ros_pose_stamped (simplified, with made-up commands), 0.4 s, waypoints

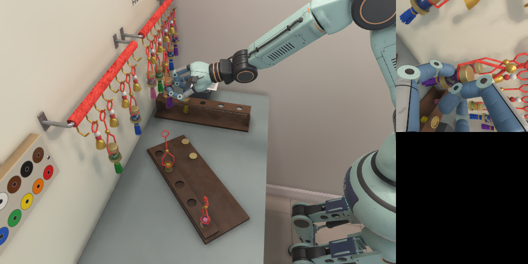R 687 -47 1046, 94 8 -33, 25 -81 53, 27, tips 0 -21 137, -18 -11 95, -20 12 148. Base. Camera 418 679 1564, 16 -70 -69, -97 -23 0
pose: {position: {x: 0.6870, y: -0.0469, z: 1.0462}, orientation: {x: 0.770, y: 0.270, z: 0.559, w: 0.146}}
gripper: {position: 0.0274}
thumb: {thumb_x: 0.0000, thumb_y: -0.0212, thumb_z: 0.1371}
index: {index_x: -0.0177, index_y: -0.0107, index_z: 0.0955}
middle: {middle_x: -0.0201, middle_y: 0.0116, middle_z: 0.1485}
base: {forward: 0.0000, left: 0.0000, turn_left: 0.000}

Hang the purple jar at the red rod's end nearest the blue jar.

pose: {position: {x: 0.7103, y: 0.0015, z: 1.0630}, orientation: {x: 0.769, y: 0.269, z: 0.563, w: 0.139}}
gripper: {position: 0.0120}
thumb: {thumb_x: 0.0000, thumb_y: -0.0162, thumb_z: 0.1347}
index: {index_x: -0.0178, index_y: -0.0107, index_z: 0.0953}
middle: {middle_x: -0.0138, middle_y: 0.0036, middle_z: 0.1452}
